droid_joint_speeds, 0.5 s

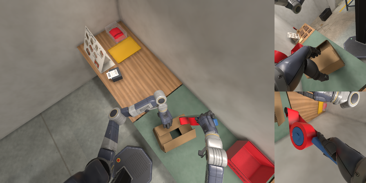R joints 7 86 -55 64 54 -59 -66, 710 34 531, 88 -11 -46, 3 98 -18, 0, tips 66 96 78, 22 52 85, 5 42 75, -11 41 70, -29 46 65. L joints 38 73 -59 64 97 -104 -78, 521 199 337, 0 0 -100, 26 97 0, 82, tips 15 2 125, 20 -95 126, 4 -95 125, -12 -95 122, -28 -97 106. Torso joints 701. Base. Camera 346 200 1266, 18 28 -94, 77 -63 -4

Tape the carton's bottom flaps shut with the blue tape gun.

[-0.05, 0.02, 0.09, -0.51, 0.48, 0.33, -1.25, 1.00, 0.000, 0.000, 0.000, 0.000, -0.002, -0.002, 0.000, -0.002, -0.002, 0.000, 0.000, 0.000, 0.000, 0.000, -0.002, -0.12, -0.21, -0.11, 0.52, -0.10, 0.28, 0.50, 0.16, 0.000, 0.013, -0.001, 0.000, -0.007, -0.002, 0.000, -0.003, 0.000, 0.000, 0.000, 0.000, 0.000, 0.000, 0.000, 0.000, 0.000, 0.000, 0.000]
